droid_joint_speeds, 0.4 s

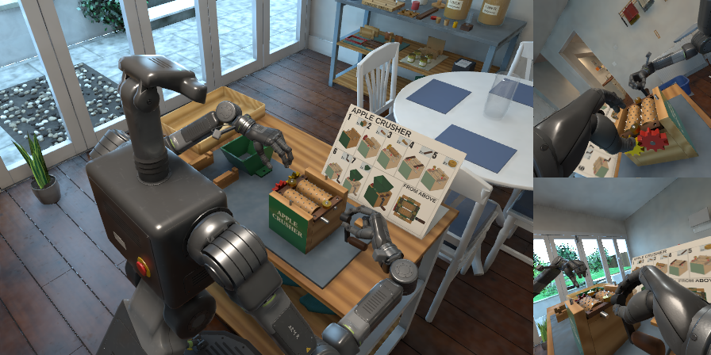R joints 12 28 3 89 118 -68 -29, 447 -191 174, -8 94 -33, 79 26 56, 16, tips 14 30 125, 23 61 125, 6 61 126, -10 43 56, -22 42 51. L joints 35 37 -24 108 96 -65 -41, 439 82 219, 12 -52 -85, -18 83 -53, 59, tips 15 -10 124, 24 -84 126, 6 -84 125, -10 -40 66, -21 -39 60. Torso joints 323. Base. Camera -295 -637 1035, 53 55 -65, 72 -69 0

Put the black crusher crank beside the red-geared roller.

[-0.15, -0.28, 0.09, -0.24, 0.21, -0.14, -0.41, 0.99, 0.000, 0.000, 0.000, 0.000, 0.000, 0.000, 0.000, 0.000, 0.000, 0.000, 0.000, 0.000, 0.000, 0.000, 0.000, 0.00, 0.00, 0.00, 0.00, 0.00, 0.00, 0.00, 0.38, 0.000, 0.000, 0.000, 0.000, 0.000, 0.000, 0.000, 0.000, 0.000, 0.000, 0.000, 0.000, 0.000, 0.000, 0.000, 0.001, 0.000, 0.000, 0.000]
